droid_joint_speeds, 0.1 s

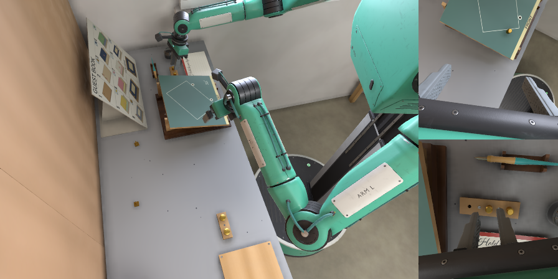R joints 40 33 -41 55 54 -67 -23, 707 -402 78, 20 12 -97, 49 -87 -1, 26. L joints 38 23 -55 112 45 -86 5, 516 2 257, 21 -37 -91, -87 -50 1, 110. Torso joints 854. Base. Camera 588 581 1019, -3 -53 -85, -100 0 4

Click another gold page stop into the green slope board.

[0.01, -0.16, -0.01, -0.36, -0.01, 0.21, -0.18, 0.77, 0.00, 0.00, 0.00, 0.00, 0.00, 0.00, 0.00, 0.00, 0.000, 0.000, 0.000, 0.00]
